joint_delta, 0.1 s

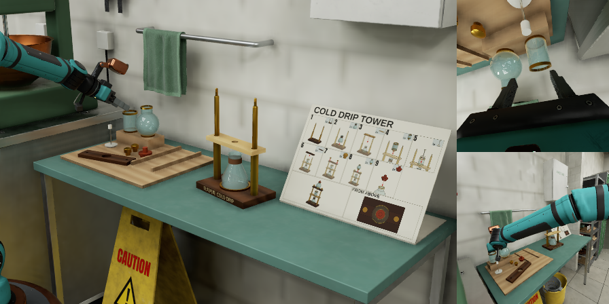R joints -32 -4 116 -52 30 66, 689 287 941, 80 3 -60, -5 100 -1, 68. Camera -262 -1679 1466, 56 77 -31, 81 -59 0

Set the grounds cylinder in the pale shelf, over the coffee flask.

R462521497359549682500
